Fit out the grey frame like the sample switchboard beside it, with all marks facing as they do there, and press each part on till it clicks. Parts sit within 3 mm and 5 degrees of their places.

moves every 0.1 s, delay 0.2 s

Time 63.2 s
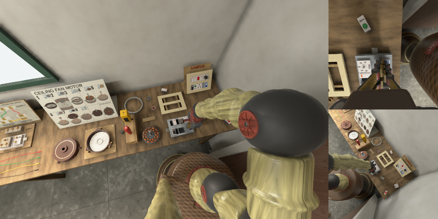C565 R544711315501600501522501402000e547550267

R501520499499500500500
hold
hold
R501514499
R501507498
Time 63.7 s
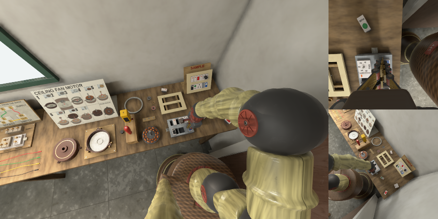C565 R544711315500600501522501402000e547550268

R501500498
R502492499500500500540
R507483500500500500540
R514475500501498500540
R529476503501495500540
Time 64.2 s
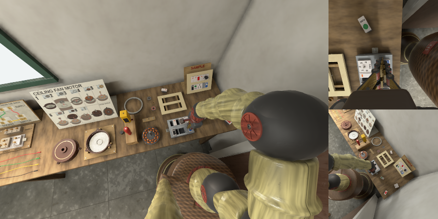C565 R545709313500600500522500403000e547548264

R544480507500492500540
R554485511499491500540
R559489513499490499540
R561491512500490499540
R561492511500490499532
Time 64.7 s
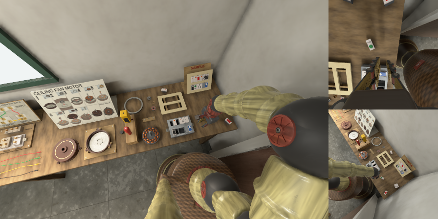C565 R565699318499600501534501406025e554544259

R562494511500489498500
R561496511500489498500
R557498511500489499500
R552500510500490499500
R543505507500491498500
